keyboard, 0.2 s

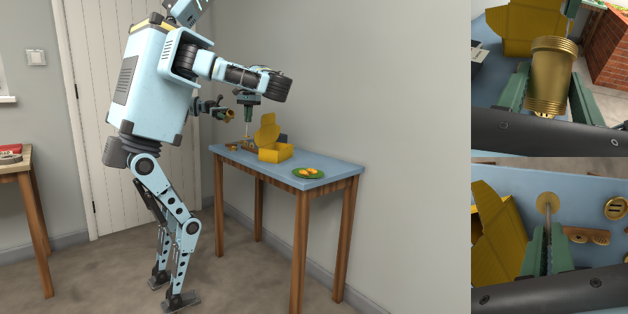R 61 201 1368, -3 100 -2, -79 -1 61, 7. L -40 217 1585, 55 17 -82, -83 -1 -56, 43. Base. Camera 1140, 0 28 96, 100 0 0

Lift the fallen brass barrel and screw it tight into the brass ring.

R> a1 f4 w6 i1 l1 x7 L> x10
